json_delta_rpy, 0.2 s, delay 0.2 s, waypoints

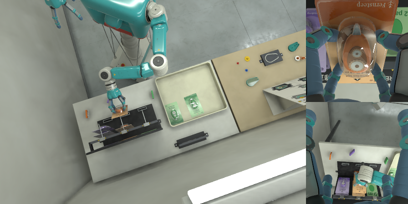R 333 -69 497, 0 0 -100, 0 100 0, 126, tips 0 -73 123, 72 0 123, 0 72 123, -72 0 123. L 633 264 196, 68 55 -49, -72 33 -62, 61, tips 0 37 123, 38 0 123, 0 -37 123, -37 0 123. Base. Camera 662 488 1201, -14 -5 -99, -38 93 0

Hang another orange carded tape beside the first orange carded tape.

{"right": {"position": {"x": -0.8, "y": -0.7, "z": -0.3}, "rotation": {"roll": 0.3, "pitch": 0.1, "yaw": -0.1}}, "left": {"position": {"x": 12.7, "y": 10.1, "z": -10.7}, "rotation": {"roll": 3.5, "pitch": -4.1, "yaw": -0.1}, "grip": 0.37, "thumb": {"thumb_x": 0.0, "thumb_y": -11.0, "thumb_z": -2.9}, "index": {"index_x": -18.0, "index_y": 2.0, "index_z": -5.0}, "middle": {"middle_x": 0.0, "middle_y": 15.0, "middle_z": -4.0}, "ring": {"ring_x": 17.0, "ring_y": 2.0, "ring_z": -4.0}}, "base": {"forward": -0.1, "left": 0.0, "turn_left": 0.0}}
